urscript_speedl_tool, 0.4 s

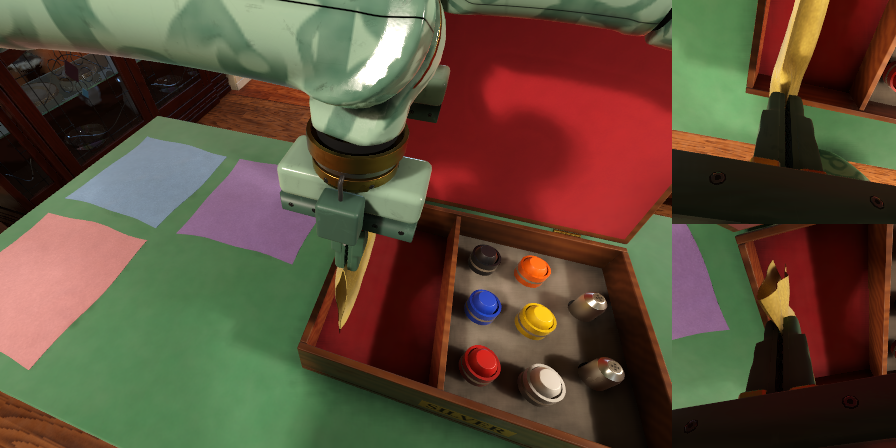R 70 272 368, 0 100 1, 95 0 -32, 2. L 12 269 193, -1 100 1, 95 1 -32, 2. Base. Head -6 49. Camera 487, 0 75 66, 100 0 0

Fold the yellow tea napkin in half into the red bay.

speedl(in_tool([0.000, -0.001, 0.000, 0.00, 0.00, 0.00]), a=5) # right
rq_move(255) # right
speedl(in_tool([0.000, -0.001, 0.000, 0.00, 0.00, 0.00]), a=5) # left
rq_move(255) # left
set_base([0.001, 0.001, 0.000])
set_head([0.00, 0.00])
